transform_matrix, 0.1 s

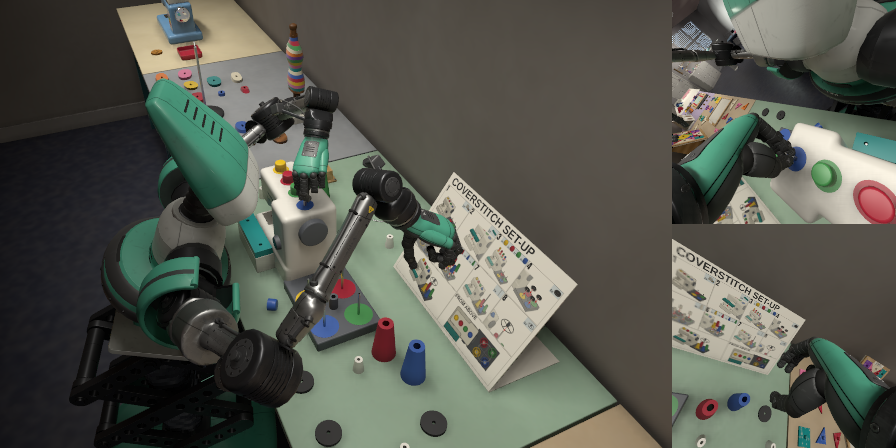R 559 -260 325, 1 0 -100, 100 0 1, 37, tips 15 21 124, 24 73 126, 7 73 125, -10 41 65, -21 39 60. L 367 77 255, 0 0 -100, 39 92 0, 0, tips 15 -41 125, 24 -50 126, 6 -50 125, -10 -42 59, -22 -41 54. Base. Camera 285 -954 1008, 11 77 -63, 99 -15 0
right matrix: -0.002 1.000 0.010 0.559 1.000 0.002 0.001 -0.260 0.001 0.010 -1.000 0.325; gripper: 0.037; thumb: 0.015 0.021 0.124; index: 0.024 0.073 0.126; middle: 0.007 0.073 0.125; ring: -0.010 0.041 0.065; little: -0.021 0.039 0.060
left matrix: -0.922 0.387 0.001 0.367 0.387 0.922 0.000 0.077 -0.001 0.001 -1.000 0.255; gripper: 0.000; thumb: 0.015 -0.041 0.125; index: 0.024 -0.050 0.126; middle: 0.006 -0.050 0.125; ring: -0.010 -0.042 0.059; little: -0.022 -0.041 0.054
base: 0.000 0.000 0.000

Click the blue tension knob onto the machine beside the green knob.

right index: 0.024 0.074 0.126; little: -0.021 0.039 0.059
left matrix: -0.922 0.387 0.001 0.367 0.387 0.922 0.000 0.077 -0.001 0.001 -1.000 0.248; thumb: 0.015 -0.045 0.123; index: 0.023 -0.048 0.125; middle: 0.006 -0.048 0.124; ring: -0.010 -0.041 0.062; little: -0.021 -0.040 0.056
